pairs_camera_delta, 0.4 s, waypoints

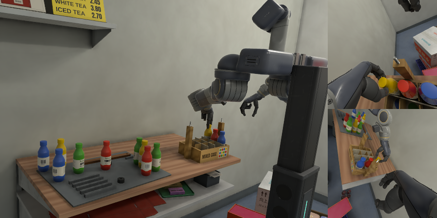R 533 33 1738, -8 98 19, -98 -11 14, 38, tips 15 21 124, 24 73 125, 7 73 125, -9 40 66, -21 39 60. L 279 106 1733, -6 98 17, -30 15 -94, 23, tips 14 -28 124, 23 -67 125, 6 -65 125, -10 -43 56, -22 -42 51. Base. Camera 564, 8 -98 -19

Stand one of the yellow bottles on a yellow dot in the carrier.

R: position x=+0 y=+0 z=+0 grip=+1 thumb thumb_x=+0 thumb_y=+0 thumb_z=+0 index index_x=+0 index_y=-1 index_z=+0 middle middle_x=+0 middle_y=-1 middle_z=+0 ring ring_x=+0 ring_y=+0 ring_z=-1 little little_x=+0 little_y=+0 little_z=-1 | L: position x=-2 y=+15 z=+3 rotation rx=-0.4 ry=+0.1 rz=-0.4 grip=-15 thumb thumb_x=+1 thumb_y=-12 thumb_z=-3 index index_x=-1 index_y=+8 index_z=-2 middle middle_x=+0 middle_y=+5 middle_z=-2 ring ring_x=+0 ring_y=+0 ring_z=+0 little little_x=+0 little_y=+0 little_z=+0 | base forward=+0 left=+0 turn_left=+0.0
